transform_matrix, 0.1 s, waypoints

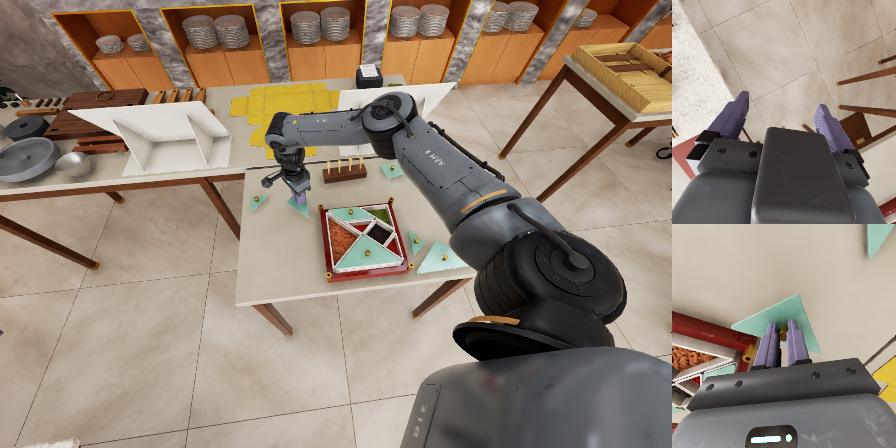R 563 -469 69, 0 0 -100, 93 -37 0, 14. L 774 227 284, 50 0 -87, 0 -100 0, 94. Base. Head -61 58. Camera 193 -60 773, 25 -46 -85, -88 -48 0
right matrix: 0.372 0.928 0.002 0.563 0.928 -0.372 -0.001 -0.469 0.000 0.002 -1.000 0.069; gripper: 0.014
left matrix: 0.866 -0.001 0.500 0.774 0.001 -1.000 -0.003 0.227 0.500 0.003 -0.866 0.284; gripper: 0.094
base: 0.000 0.000 0.000
head: -1.067 1.019

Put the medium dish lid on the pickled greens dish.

right matrix: 0.832 0.555 0.000 0.497 0.555 -0.832 0.001 -0.494 0.001 -0.001 -1.000 0.119; gripper: 0.000
left matrix: 0.872 0.000 0.490 0.774 -0.001 -1.000 0.000 0.227 0.490 -0.001 -0.872 0.285
head: -1.057 1.020
